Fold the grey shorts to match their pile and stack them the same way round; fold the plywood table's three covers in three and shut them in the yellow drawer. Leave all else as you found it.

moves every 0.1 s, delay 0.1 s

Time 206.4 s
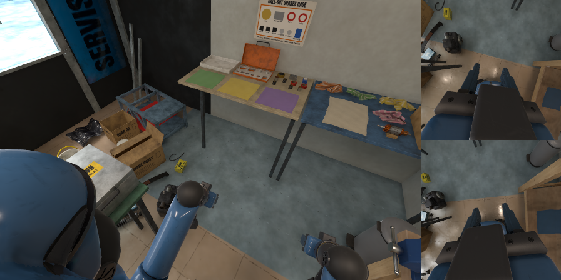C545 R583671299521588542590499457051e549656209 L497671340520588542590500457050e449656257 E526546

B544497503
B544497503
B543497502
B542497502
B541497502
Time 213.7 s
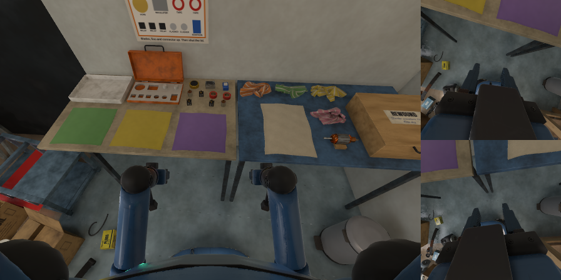C554 R545669331500588547600499500051e554653233 L450668331500588547600500500050e443653233 E500554

B544518492
B543517493
B542517493
B541517493
B539516493
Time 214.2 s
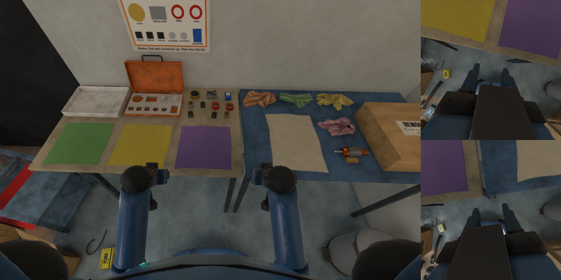C554 R545669331500588547600499500051e555653231 L450669331500588547600500500050e444653230 E500554

B537515494
B535514494
B532513494
B529512495
B526511496
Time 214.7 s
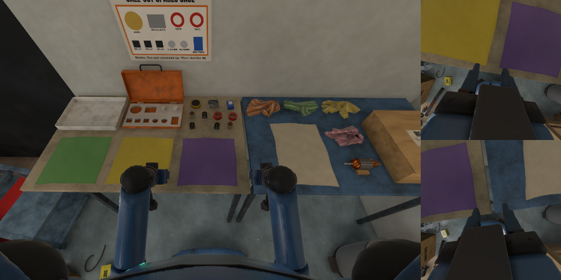C554 R545669331500588547600499500051e554653233 L450669331500588547600500500050e443653232 E500554

B523509496
B519508497
B516507498
B512505498
B508503498
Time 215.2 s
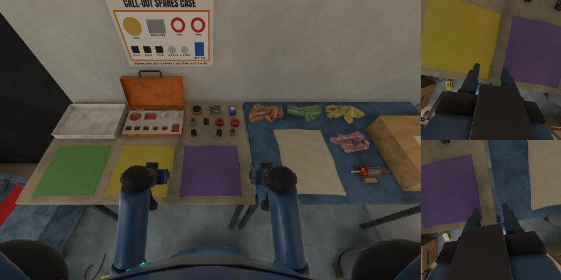C554 R545669331500588547600499500051e555653232 L450669331500588547600500500050e444653232 E500554

hold
hold
hold
R500497499 L500496499
R500490500e500491500 L500490500e500491500
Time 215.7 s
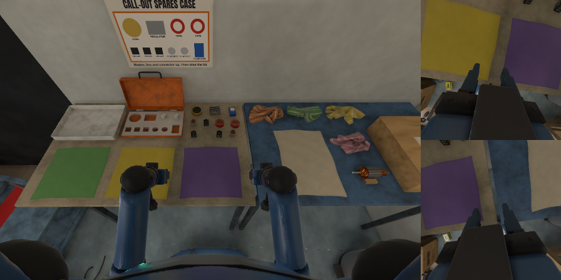C554 R545668331500588547600499500051e554653234 L450668331500588547600500500050e443654233 E500554

R500482501e500482500 L500483501e500482500
R500479501e500479501 L500479501e500479500
R500480500e500480500 L500480500e500480500
R500483499e500481498 L500483499e500481498
Re500489498 L500492499e500489498
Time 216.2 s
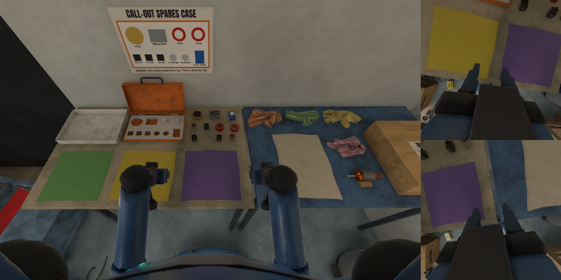C554 R545668331500588547600499500051e554655234 L450668331500588547600500500050e443655233 E500554

R500499500 Le500497499
hold
L500499501
R500499500
hold
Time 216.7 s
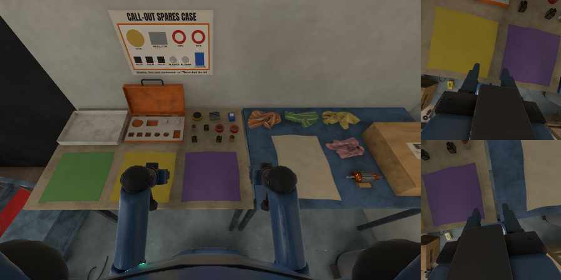C554 R545669331500588547600499500051e554653233 L450669331500588547600500500050e443653233 E500554

R500500499500499500500 L500500499500501500500
R499501499500498500497 L501501499
R498502500499497499500 L502502500499503501500
R498503500498496498500 L502504500499505502497
R498505499498494498500 L503505499498507502500
